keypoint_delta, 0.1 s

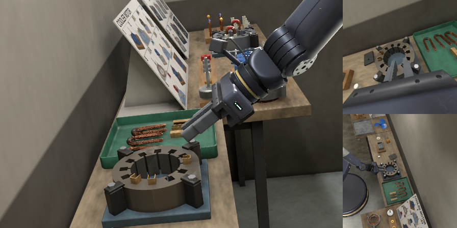R -13 333 735, -82 57 5, 5 -1 100, 19. Camera 446, -5 37 93, 99 14 0

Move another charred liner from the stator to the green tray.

R503502475501501500501501500
